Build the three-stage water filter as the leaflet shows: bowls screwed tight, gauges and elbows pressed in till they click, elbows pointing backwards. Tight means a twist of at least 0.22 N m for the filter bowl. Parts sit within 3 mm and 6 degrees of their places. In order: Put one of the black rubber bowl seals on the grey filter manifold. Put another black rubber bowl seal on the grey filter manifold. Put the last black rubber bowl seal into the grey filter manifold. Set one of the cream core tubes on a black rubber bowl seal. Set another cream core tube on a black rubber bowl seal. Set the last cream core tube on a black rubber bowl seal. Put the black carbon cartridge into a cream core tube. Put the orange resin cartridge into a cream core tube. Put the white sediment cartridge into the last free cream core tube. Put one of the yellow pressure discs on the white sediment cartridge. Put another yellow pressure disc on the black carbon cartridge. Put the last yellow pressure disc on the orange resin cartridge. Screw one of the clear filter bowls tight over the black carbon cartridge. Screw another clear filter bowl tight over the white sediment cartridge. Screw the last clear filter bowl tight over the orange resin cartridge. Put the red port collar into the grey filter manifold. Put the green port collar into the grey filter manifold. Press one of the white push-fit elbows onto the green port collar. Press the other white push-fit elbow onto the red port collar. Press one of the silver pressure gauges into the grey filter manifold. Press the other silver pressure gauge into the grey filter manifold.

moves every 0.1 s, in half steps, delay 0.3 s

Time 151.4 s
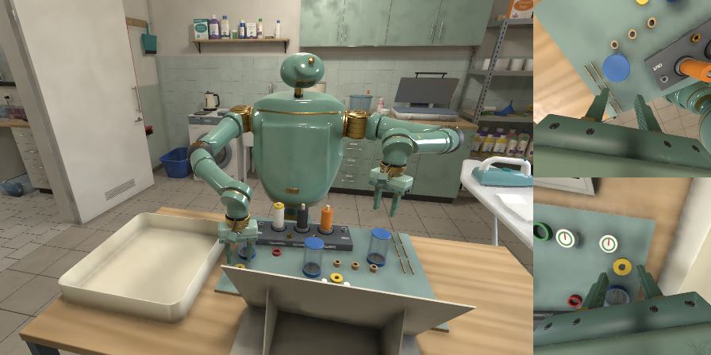C524 R477649418501600500401501485050e440582479 L590615435500600500439500579045e650566473

hold
hold
hold
hold
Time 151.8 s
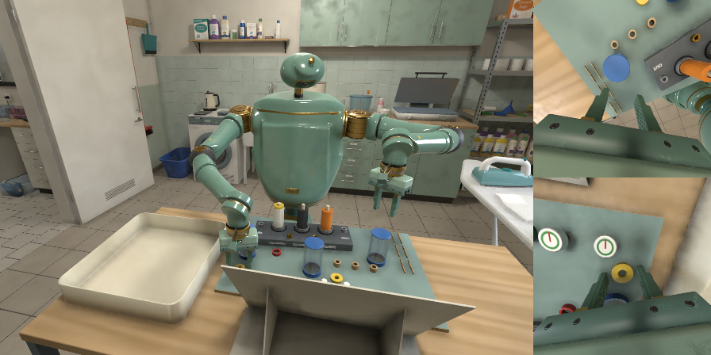C524 R477655418501600500401501485050e441586479 L590615434500600500439500579045e650566473

R500482500
R500466500
R500462502
R502468502
R500478500
hold
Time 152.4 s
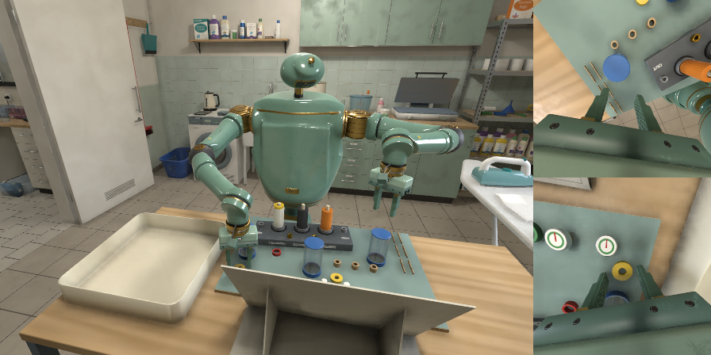C524 R477652418501600500401501485050e440584479 L589615434500600500439500579045e650566473

hold
hold
R502520502
R502538502
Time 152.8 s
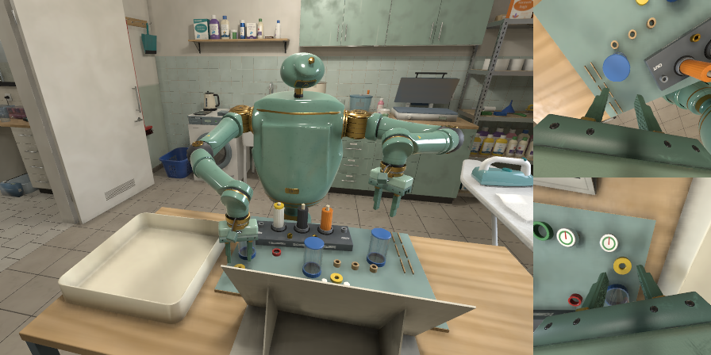C524 R477647418501600500401501485050e439582479 L590615434500600500439500579045e650566473

R500540500
R500528500
R500514502
hold
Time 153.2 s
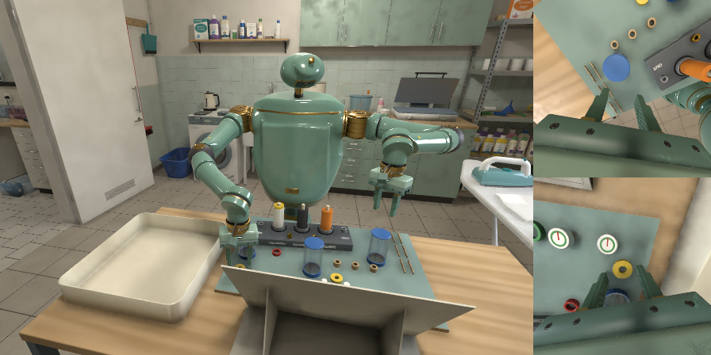C524 R478652418501600500401501485050e440584479 L590615435500600500439500579045e650566473

hold
hold
R500482500
R500466500
R502460500
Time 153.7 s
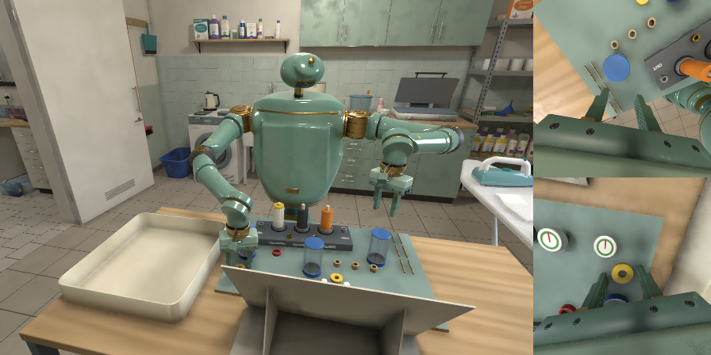C524 R478655418501600500401501485050e441586479 L589615435500600500439500579045e650566473

R502466502
R500480502
R500492500
R500498500
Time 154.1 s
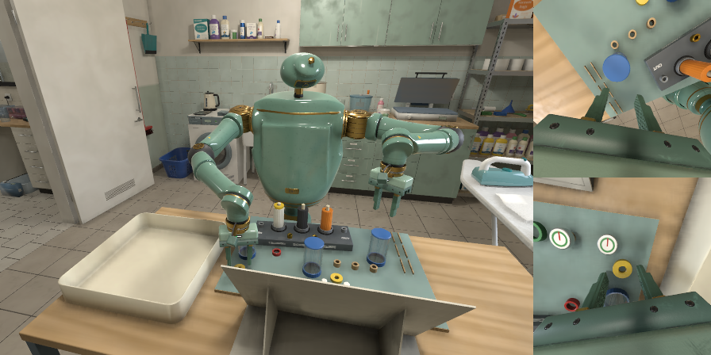C524 R478650418501600500401501485050e440583479 L589615435500600500439500579045e650566473

hold
R500502502
R498518502
R498536500
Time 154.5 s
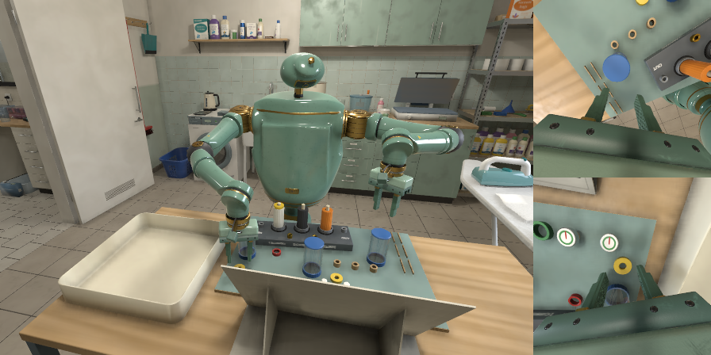C524 R478647418501600500401501485050e440582479 L589615434500600500439500579045e650566473

R500538500
R500528500
R500514500
hold
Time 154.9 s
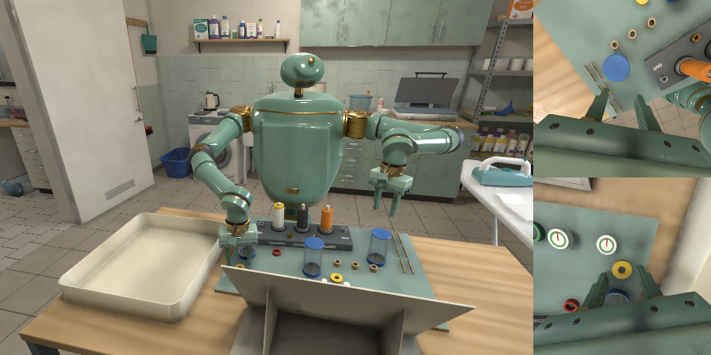C524 R477652418501600500401501485050e440584479 L589615435500600500439500579045e650566473

R500500502
hold
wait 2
R500482500
R500466500
